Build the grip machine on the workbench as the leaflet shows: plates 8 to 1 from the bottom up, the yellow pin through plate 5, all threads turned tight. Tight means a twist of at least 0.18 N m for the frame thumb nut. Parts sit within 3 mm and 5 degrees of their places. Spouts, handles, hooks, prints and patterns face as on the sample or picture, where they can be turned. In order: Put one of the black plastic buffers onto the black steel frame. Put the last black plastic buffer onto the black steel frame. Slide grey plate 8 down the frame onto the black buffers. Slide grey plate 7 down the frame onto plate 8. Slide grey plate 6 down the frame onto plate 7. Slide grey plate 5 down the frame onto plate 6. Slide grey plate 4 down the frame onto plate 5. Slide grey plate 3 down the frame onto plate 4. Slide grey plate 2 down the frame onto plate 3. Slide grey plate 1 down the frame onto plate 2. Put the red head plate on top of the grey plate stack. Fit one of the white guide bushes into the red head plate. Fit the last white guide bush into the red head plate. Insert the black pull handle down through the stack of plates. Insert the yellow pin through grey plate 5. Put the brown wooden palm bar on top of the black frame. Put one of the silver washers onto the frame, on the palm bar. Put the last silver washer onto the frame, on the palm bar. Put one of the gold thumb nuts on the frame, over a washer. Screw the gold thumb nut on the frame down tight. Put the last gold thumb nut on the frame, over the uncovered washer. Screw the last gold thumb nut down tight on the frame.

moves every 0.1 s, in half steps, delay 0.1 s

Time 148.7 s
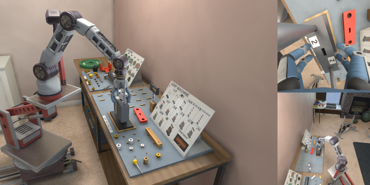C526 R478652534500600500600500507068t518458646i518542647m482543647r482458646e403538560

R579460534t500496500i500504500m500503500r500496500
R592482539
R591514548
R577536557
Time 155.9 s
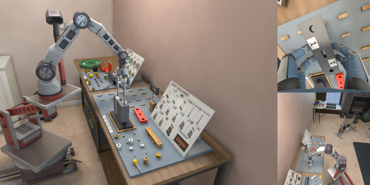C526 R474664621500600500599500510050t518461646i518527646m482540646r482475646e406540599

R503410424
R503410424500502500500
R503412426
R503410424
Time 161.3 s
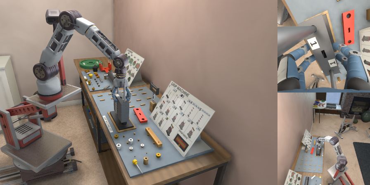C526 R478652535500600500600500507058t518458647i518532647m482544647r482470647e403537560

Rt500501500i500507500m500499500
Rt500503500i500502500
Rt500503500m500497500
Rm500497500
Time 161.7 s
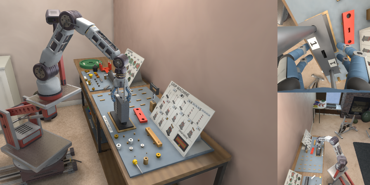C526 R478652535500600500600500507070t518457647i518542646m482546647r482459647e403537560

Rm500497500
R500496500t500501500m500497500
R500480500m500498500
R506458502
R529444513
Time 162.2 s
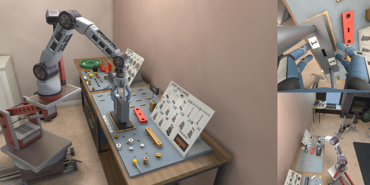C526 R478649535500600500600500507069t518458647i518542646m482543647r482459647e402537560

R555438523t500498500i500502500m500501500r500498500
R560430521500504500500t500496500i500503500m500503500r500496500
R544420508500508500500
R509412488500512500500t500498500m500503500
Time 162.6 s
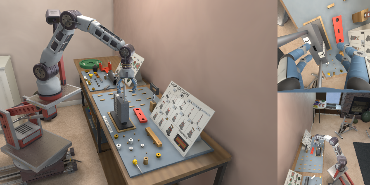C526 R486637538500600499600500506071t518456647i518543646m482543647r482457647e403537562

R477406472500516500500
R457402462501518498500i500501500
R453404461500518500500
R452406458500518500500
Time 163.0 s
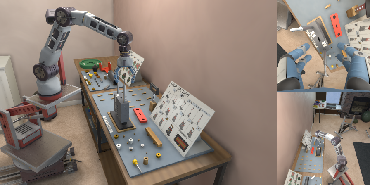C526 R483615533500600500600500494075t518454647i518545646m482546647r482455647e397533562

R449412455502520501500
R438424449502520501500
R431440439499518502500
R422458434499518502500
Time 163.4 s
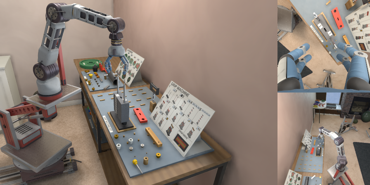C526 R471598523500600500598500480075t518454647i518545646m482546647r482455647e386528561

R418474430500518500500
R416480427500518500500
R416480427499518502500
R416480427499518502500
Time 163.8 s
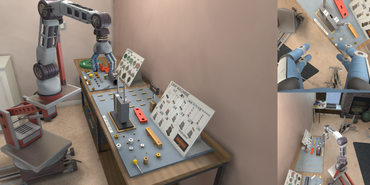C526 R454592508500600500594500467075t518454647i518545646m482546647r482455647e376524560

R415480427499518502500
R415482427500518500500
R416482427498518499500
R418480430497516501500
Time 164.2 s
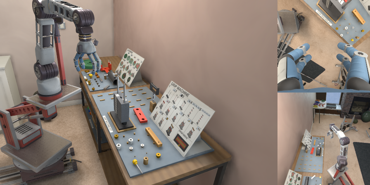C526 R436588493501600501589500455075t518454647i518545646m482546647r482455647e368523558

R423482432499516502500
R437486446499514502500
R455490461499510502500
R477494481
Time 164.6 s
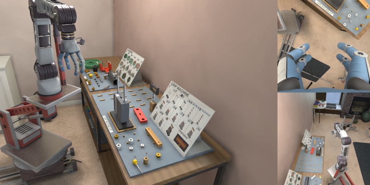C526 R421584480500600500584500445075t518454647i518545646m482546647r482455647e364522555

R492498493
hold
hold
B500500503
B501502514
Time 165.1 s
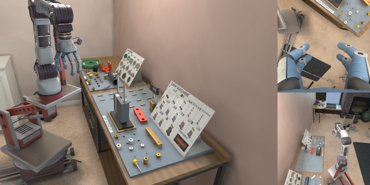C526 R419584478500600500583500445075t518454647i518545646m482546647r482455647e363522554

B502503529
B504505544
B505506556
B507507566
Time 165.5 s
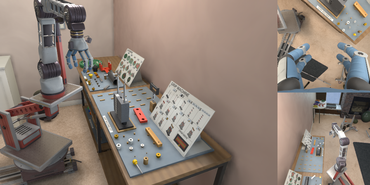C526 R433584493500600500588500453075t518454647i518545646m482546647r482455647e369522561

B508507572
B508507575
B508507574
B507506569
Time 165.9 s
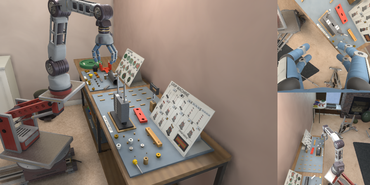C526 R459584528499600500596500472075t518454647i518545646m482546647r482455647e381522580

B507504561
B506503550
B504502537
B503501522
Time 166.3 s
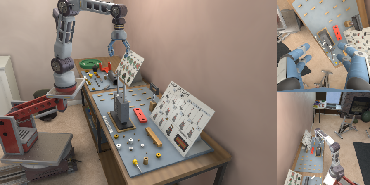C526 R474584559499600499599500489075t518454647i518545646m482546647r482455647e389522599

hold
hold
hold
hold
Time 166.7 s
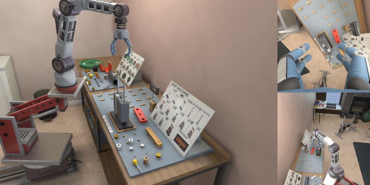C526 R476584563500600500600500491075t518454647i518545646m482546647r482455647e391522603

R513514494
R530532488
R549554478
R559566473
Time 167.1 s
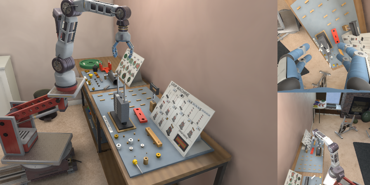C526 R480588562500600500600500491075t518454647i518545646m482546647r482455647e394523602

R563580470
R559588473
R552596477
R543600482
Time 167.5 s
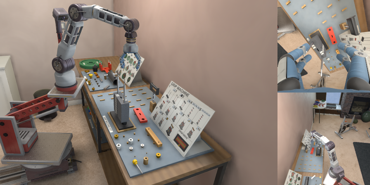C526 R493605556499600500600501491075t518454647i518545646m482546647r482455647e407530596

R534604485
R528606487
R526606488
R526606488
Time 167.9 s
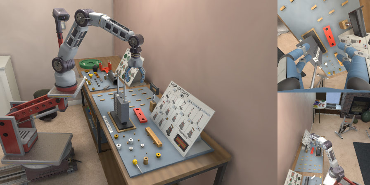C526 R499624553499600500600501491075t518454647i518545646m482546647r482455647e417536591

R526608488
R526608488
R526608488
R526606488
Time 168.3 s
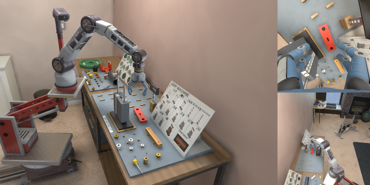C526 R505650550499600500600501491075t518454647i518545646m482546647r482455647e427545587

R526604488
R521598491
R513580494
R508556497
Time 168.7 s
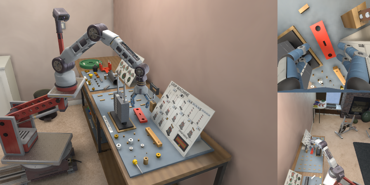C526 R510671548499600500600501491075t518454647i518545646m482546647r482455647e437557582

R503530499
hold
hold
hold
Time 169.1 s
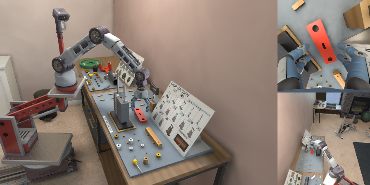C526 R511677548500600500600500491075t518454647i518545646m482546647r482455647e440561581

R500516500
R501534498
R501546498
R498544499
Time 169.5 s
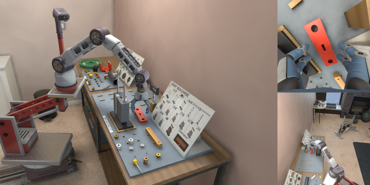C526 R511681548500600500600500491075t518454647i518545646m482546647r482455647e441563580

R500536500
R500526500
R500522500
R500520500
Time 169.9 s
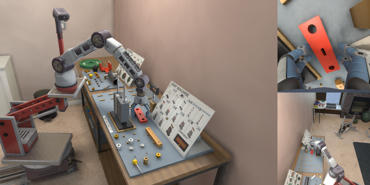C526 R511688548500600500600500491075t518454647i518545646m482546647r482455647e444567579

R500512500
hold
hold
Rt500504500i500496500m500497500r500504500
Rt500505500i500495500m500495500r500505500
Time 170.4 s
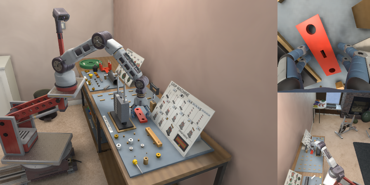C526 R511690548500600500600500491075t518455647i518545646m482546647r482455647e445568579

Rt500505500i500495500r500505500
Rt500499500i500495500m500495500r500505500
Rt500499500i500495500m500501500r500505500
Ri500495500m500501500r500505500
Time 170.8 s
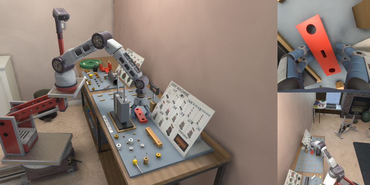C526 R511690548500600500600500492068t518457647i518540646m482543647r482460647e445568579

Ri500495500m500501500r500505500
Ri500495500r500505500
Ri500495500r500505500
Ri500495500r500505500
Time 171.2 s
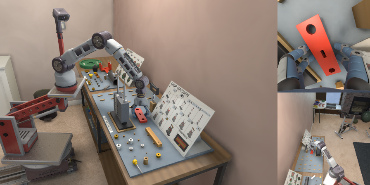C526 R511690548500600500600500492063t518456647i518534646m482544647r482466647e445568579

Ri500495500r500505500
Ri500495500r500505500
Ri500495500r500505500
Ri500495500r500505500
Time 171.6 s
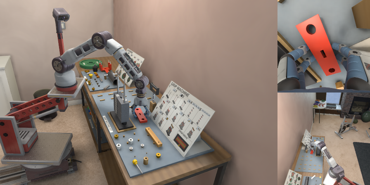C526 R511690548500600500600500491057t518456647i518529646m482544647r482471647e445568579

Ri500499500r500501500
Rt500512499i500485496m500484498r500515495
Rt500523496i500471489m500468493r500530488
Rt500530493i500461482m500458488r500540481
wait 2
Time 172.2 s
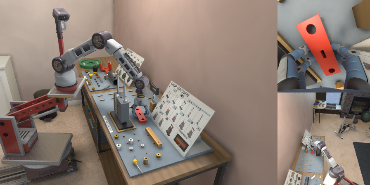C526 R511690548500600500600500492050t518459646i518526646m482540646r482474646e445568579

hold
R500480500
R500458500
R500434500
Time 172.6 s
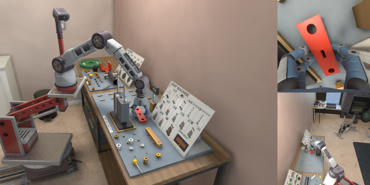C526 R510690548499600500600501492050t518460646i518525646m482539646r482474646e444568579

R499414497
R490402494
R480396490500498500500
R474394490500496500500
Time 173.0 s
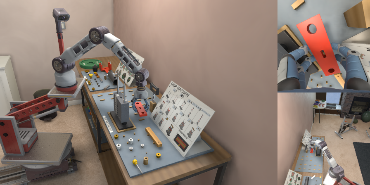C526 R510677547500600500600500492050t518460646i518526646m482539646r482474646e439560581

R470392489500496500500
R468388488500496500500
R468390488500496500500
R468390488500496500500
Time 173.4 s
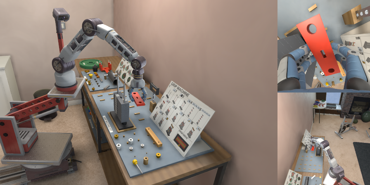C526 R503654545500600500600500494050t518460646i518526646m482539646r482474646e429548583

R468390488502496501500
R469390486500496500500
R469390486500496500500
R468390488500496500500
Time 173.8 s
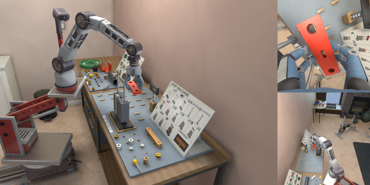C526 R497632542500600500600500497050t518460646i518526646m482539646r482474646e418539585

R468390488500494500500
R465392485
R460400482499496502500
R448426480499496502500
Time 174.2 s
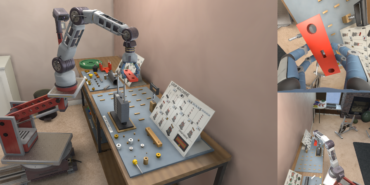C526 R490610540501600500600499501050t518460646i518526646m482539646r482474646e410533588

R440460477500494500500
R451500481
R472524489
R491522496
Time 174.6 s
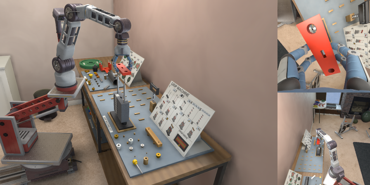C526 R479602535501600500600499504050t518460646i518526646m482539646r482474646e402529589

R496504499
hold
hold
R500504500500498500500
R500516500500496500500
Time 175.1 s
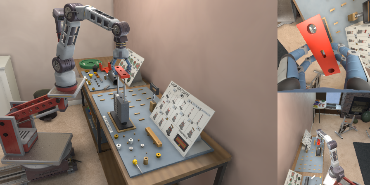C526 R478605535500600500600500504050t518460646i518526646m482539646r482474646e401529589

R500528500
R500532500
R500538500
R500540500
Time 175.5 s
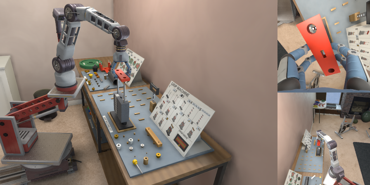C526 R478610535500600500600500506050t518460646i518526646m482539646r482474646e402530588

R498540499
R498540499
R497552501
R499564502
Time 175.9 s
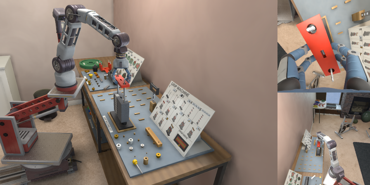C526 R478622535500600500600500506050t518460646i518526646m482539646r482474646e404531587

R500576500
R500578500
R500566500
R499548502
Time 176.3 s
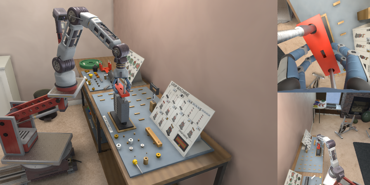C526 R478636535500600500600500506050t518460646i518526646m482539646r482474646e409534584

R499528502500500500500
R500516500
hold
R498496499
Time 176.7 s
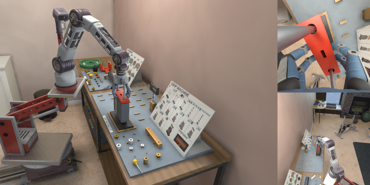C526 R478647535500600500600500506050t518460646i518526646m482539646r482474646e411536582

hold
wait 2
R502494501
hold
hold
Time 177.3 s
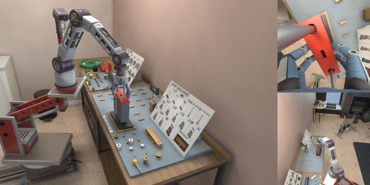C526 R478647535500600500600500506050t518460646i518526646m482539646r482474646e412536582

hold
R497494501
hold
hold
Rr500538483
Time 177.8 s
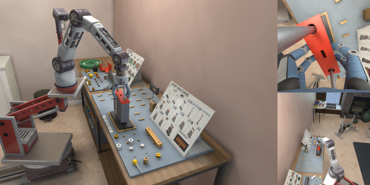C526 R478647535500600500600500506050t518460646i518526646m482539646r482473646e412536582

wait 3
R500496500
hold
R500502500t500520496i500471488m500470493r500530489
Rt500507500i500489498m500490499r500511498
Rt500499500i500500501m500500501r500500501
Ri500501500m500501500r500499500
hold
Rt500500499i500500499m500500499r500500499
Rt500498500i500502500m500502500r500498500
Rt500495500i500507500m500505500r500493500
Ri500512500m500505500r500488500
Rt500498501i500513500m500503500r500488500
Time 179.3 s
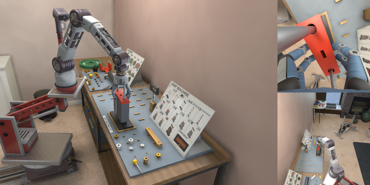C526 R478647535500600500600500506058t518456646i518530646m482543646r482469647e412537581

Rt500501500i500509500m500499500r500492500
Rt500503500
Rt500503500m500497500r500499500
Rt500503500m500497500
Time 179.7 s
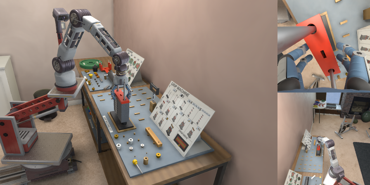C526 R478648535500600500600500506071t518456646i518542647m482544646r482458647e412537581

hold
R500496500
R500480500
R504460501
R525444512
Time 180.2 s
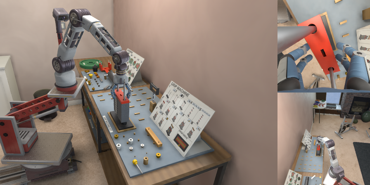C526 R478645535500600500600500506069t518457646i518542647m482542646r482458647e411536582

R554440521i500498500m500498500r500502500
R575452522504510501500i500495500m500495500r500505500
R581470512506526502500i500491500m500491500r500509500
R566494491508542501500i500489500m500489500r500511500
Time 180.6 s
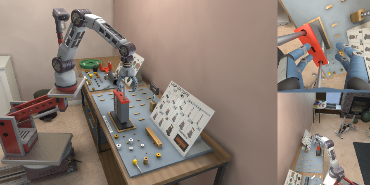C526 R489634538500600501600500500066t518457646i518539647m482540646r482461647e414537584

R542508473511554500500i500489500m500489500r500511500
R528516461513560501500t500509500i500491499m500491499r500509499
R526516461513560501500t500502500i500499500m500499500r500501500
R526518461513560501500t500504500i500499500m500499500r500501500
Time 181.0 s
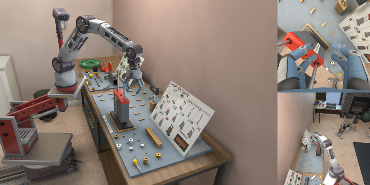C526 R498635534500600508595502468054t518459646i518529646m482529646r482471647e422545578

R526516461513560501500t500504500m500499500
R526518461513560501500t500508500i500499500m500498500r500501500
R526516461513560501500t500510500i500499500r500501500
R526516461513560501500t500509498i500485496m500486496r500515496
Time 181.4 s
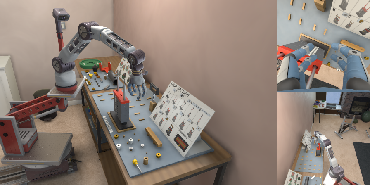C526 R504639525505598517568509427045t518467646i518528646m482527646r482472647e427553570

R527516463513558501500t501500500i500499500m500500501r500501500
R525518462513558501500t500501501m500502501
R526518461512560502500t500500501
R525516462512560502500
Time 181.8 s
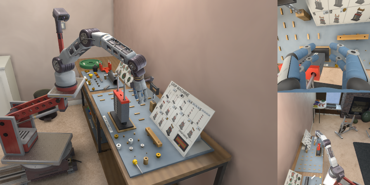C526 R510642517513597522531517407038t519471647i518525646m482525647r482475646e430562563

R525516462511560500500
R522516464513560501500
R521518463514560503500
R516520463516560504500
